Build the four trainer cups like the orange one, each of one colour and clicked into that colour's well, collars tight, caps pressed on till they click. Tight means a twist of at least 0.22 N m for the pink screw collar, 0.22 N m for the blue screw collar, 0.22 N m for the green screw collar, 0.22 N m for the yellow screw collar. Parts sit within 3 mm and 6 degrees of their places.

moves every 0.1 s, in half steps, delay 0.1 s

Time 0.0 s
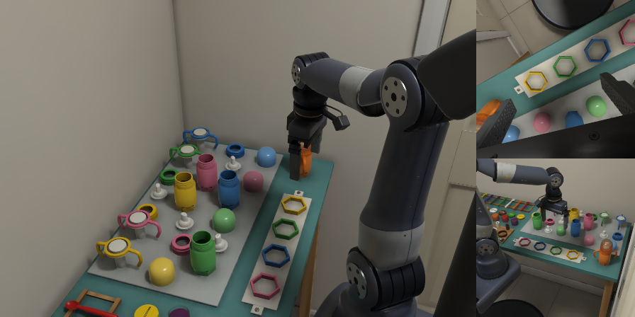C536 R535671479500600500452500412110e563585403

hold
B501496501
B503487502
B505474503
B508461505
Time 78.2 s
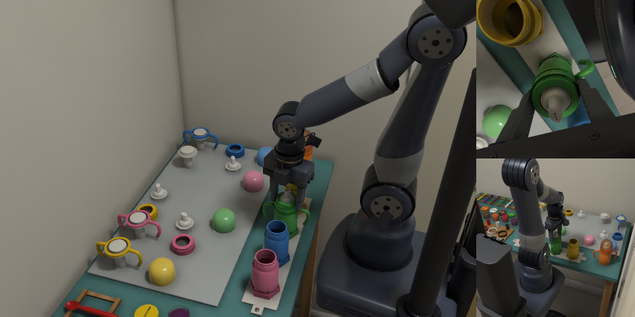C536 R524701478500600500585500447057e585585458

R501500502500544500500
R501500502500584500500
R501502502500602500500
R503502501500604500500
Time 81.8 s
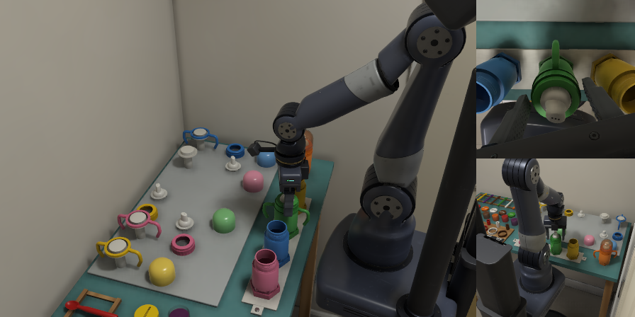C536 R525701479500600500500500600068e584585459

R501500502
hold
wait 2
R485486501
R466476505
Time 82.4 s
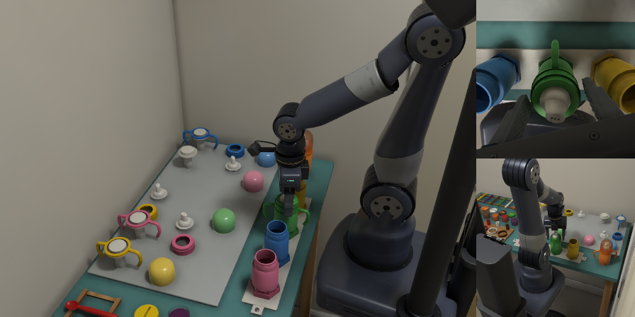C536 R524700479500600500501500600068e584585459

R443486508500492500500
R431506508500482500500
R438514507500472500500
R451514506501466502500
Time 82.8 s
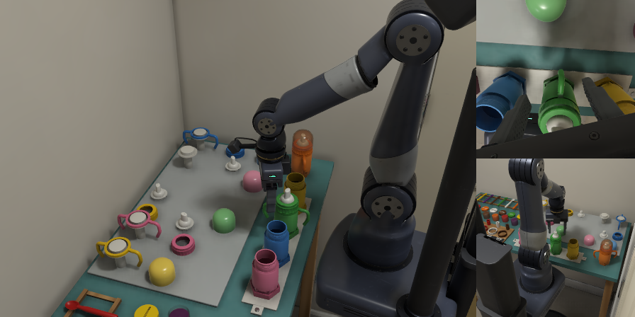C536 R512700480501600500491500600068e576585461

R460514506499464503500
R462514505498462501500
R460514506500462500500
R460512506500462500500
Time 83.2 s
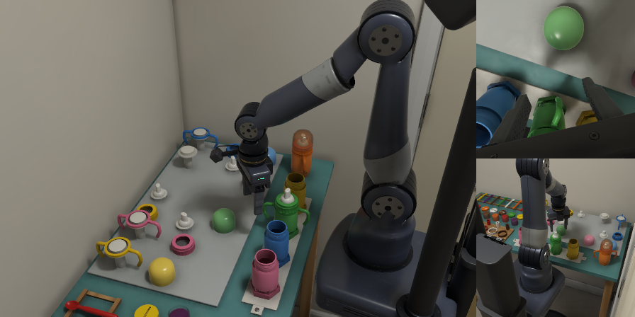C536 R503703481500600500464500593068e565587464

R460512506500462500500
R459514504501462502500
R461514503501464502500
R463512504500464500500
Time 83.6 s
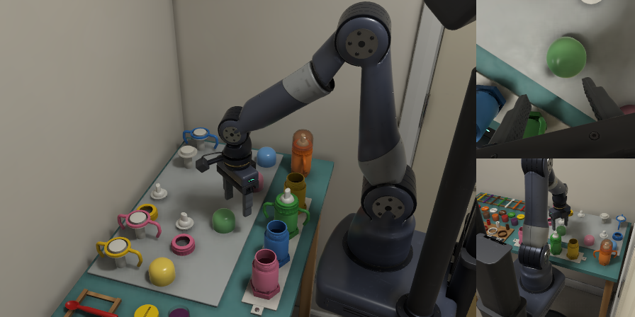C536 R494706482500600500439500579068e555589466

R467510507500468500500
R473508505500474500500
R481506503498482501500
R489504501499488503500
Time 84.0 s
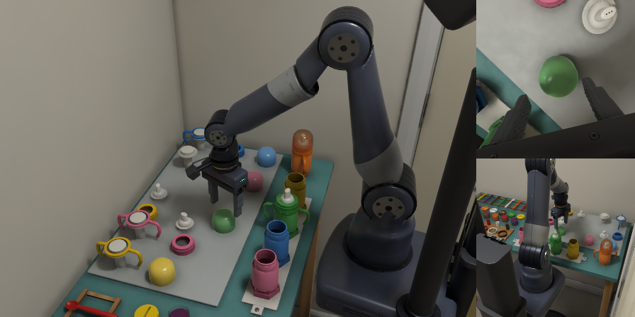C536 R487709483501600500423500563068e548591468

hold
hold
hold
R500522500
R500546500
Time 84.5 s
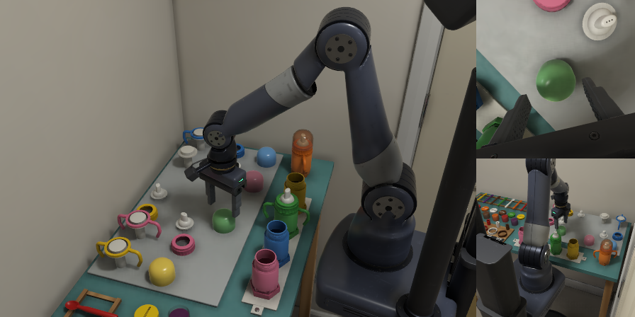C536 R486709483500600500421500561068e547592468

R500554500
R503550501
R503534501
R503518501500500500500
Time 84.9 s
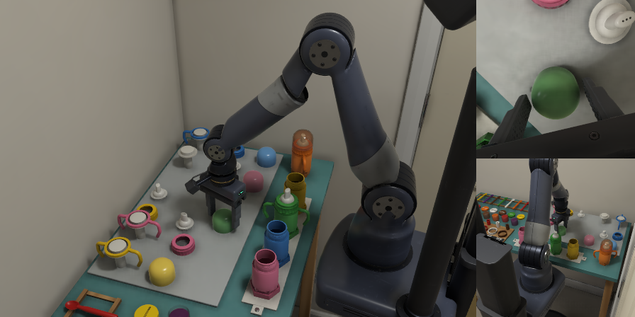C536 R485720483500600500421500561068e539595470

hold
hold
R500498500500500500487
hold
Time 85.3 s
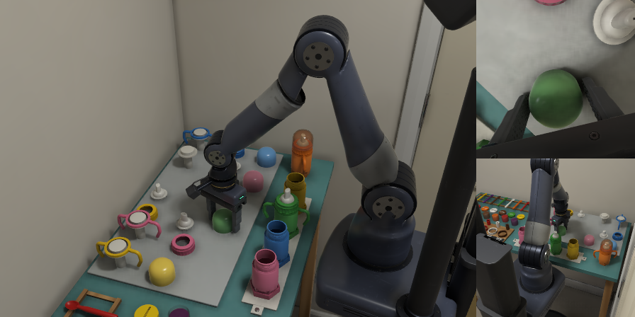C536 R486722483500600500421500561068e537596470

hold
R503500501
hold
hold
R503476501500492500500
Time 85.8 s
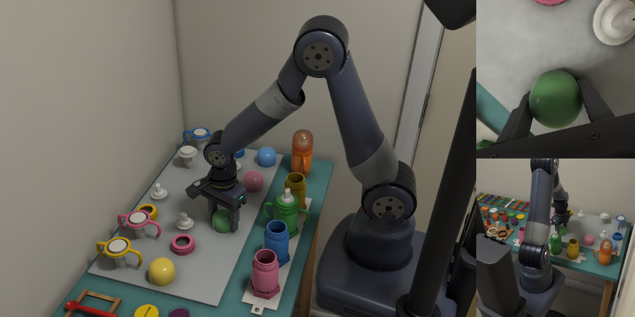C536 R486722483500600500421500561056e537596470

R504448500500484500500
R516422500500476500500
R533406498500468500500
R552406494500466500500
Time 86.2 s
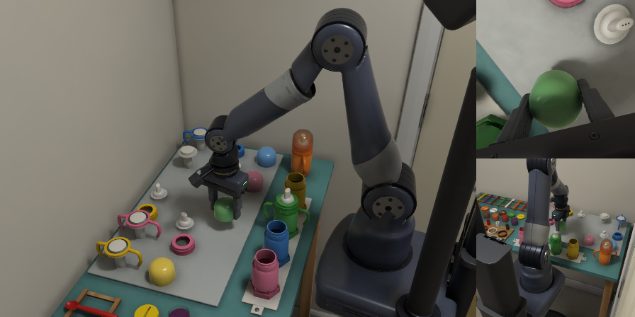C536 R489707483500600500411500546056e551590467

R567416493500466500500
R578426492500466500500
R586432490500466500500
R590440489499466498500
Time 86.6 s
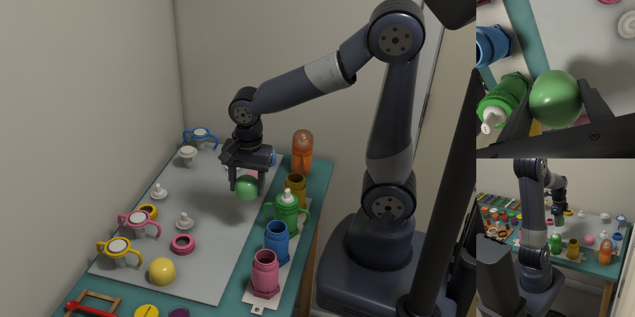C536 R503691481499600500403499525056e569586463

R591452491501466497500
R582474491502470499500
R567498493500476500500
R539514497499484498500
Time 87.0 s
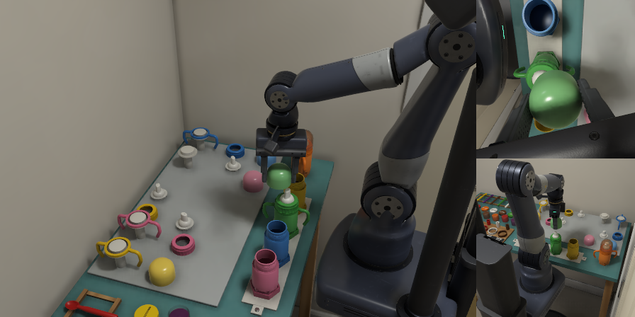C536 R523683479499600500400499499056e596587455

R515520499499490498500
R503514501
R501506502
hold
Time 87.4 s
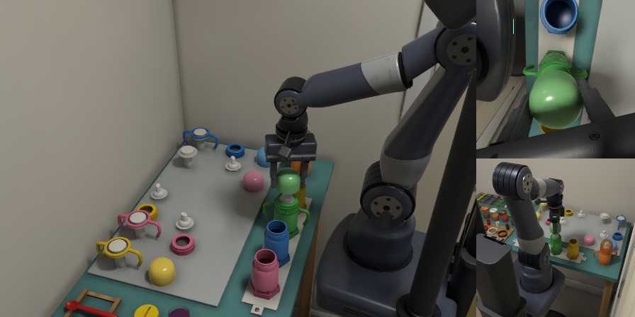C536 R525686478500600500400500495056e596587455

R500500500
R500502500
R500520500
R500538500
R501542502
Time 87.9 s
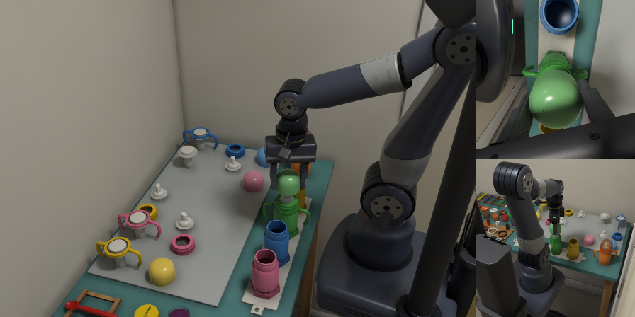C536 R524688478500600500400500495056e595587455

R501536502
R501526502
R500516500
R500508500
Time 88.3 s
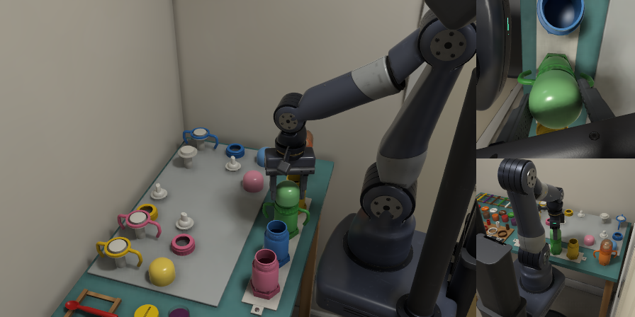C536 R524696478500600500400500495057e589586457

hold
hold
hold
R500500500500500500509
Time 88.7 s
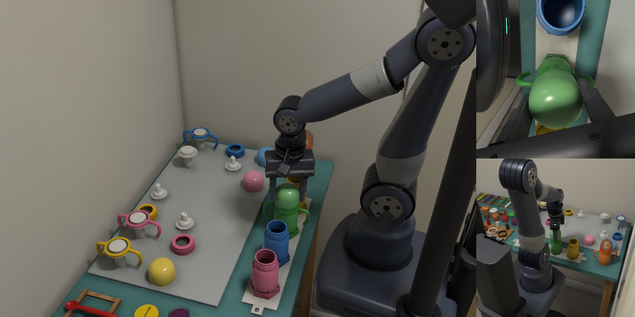C536 R524697478500600500400500495057e588586457

hold
hold
hold
R501486502
R501462502
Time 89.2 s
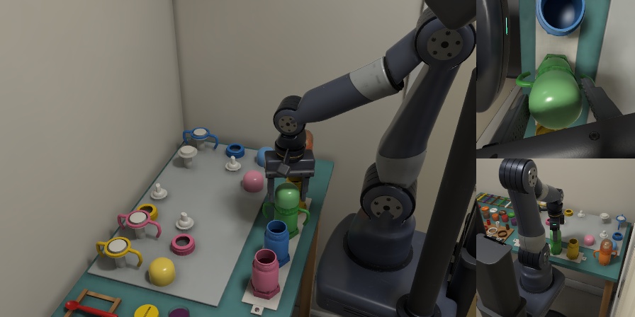C536 R524697478500600500400500495066e588586457

R501448502
R501450502
R499466503
hold
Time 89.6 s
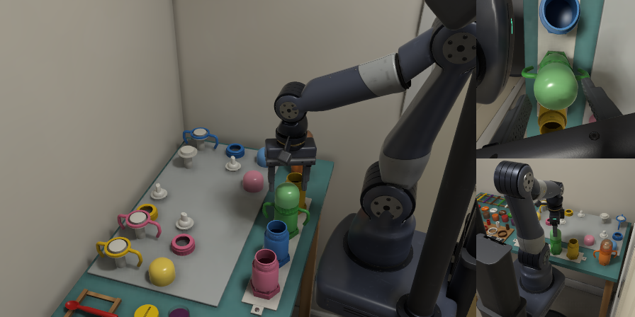C536 R525687479500600500400500495066e595587455

hold
R500500500500500500460
R500500500500500500460
R500500500500500500460
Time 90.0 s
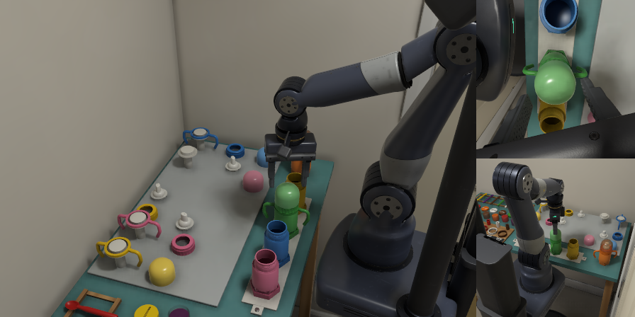C536 R524686479500600500400500495060e596587455

R501500502500500500467
hold
hold
R500500500
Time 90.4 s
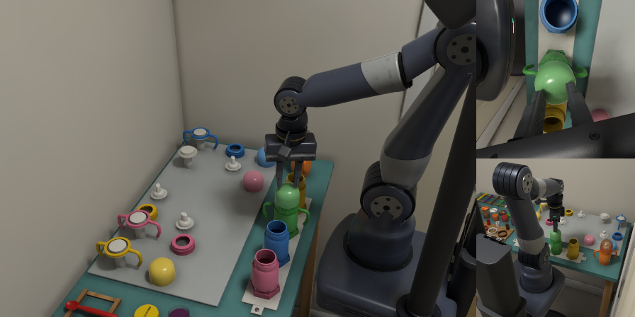C536 R525686479500600500400500495024e596587455

hold
hold
R500508500
R500516500
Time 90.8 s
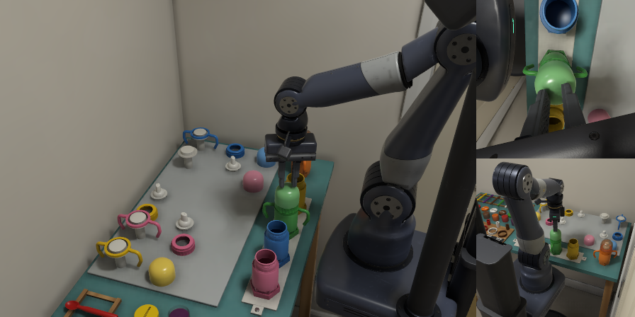C536 R524686479500600500400500495018e596587455

R501520502
R501520502
R501522502
hold
hold
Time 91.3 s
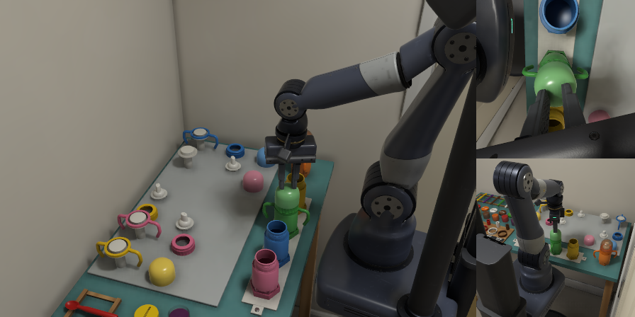C536 R525687479500600500400500495018e595587455

R500498500
R496476500500498500500
R478460501500488500500
R456462499500478500540
R428488498500470500540
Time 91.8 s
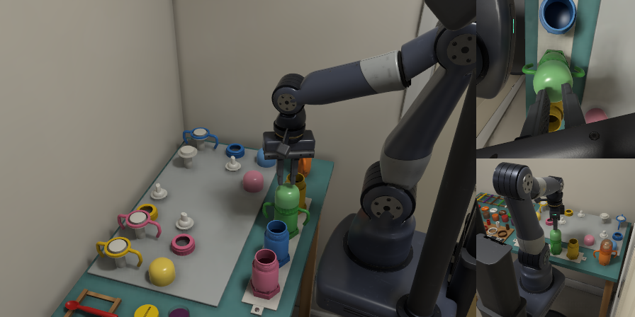C536 R523683478500600500400500491018e596587455

R409510495500466500540
R400524496498464501540
R401526495499462503533
R404528496501462502500
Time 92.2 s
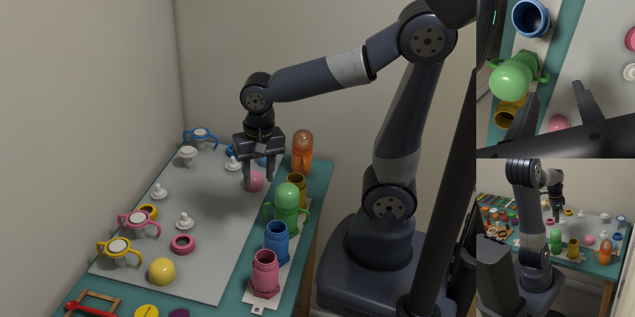C536 R504683478501600500406501467048e578585461

R404528496500464500500
R401528495498464501500
R400528496499462503500
R403526494501462502500
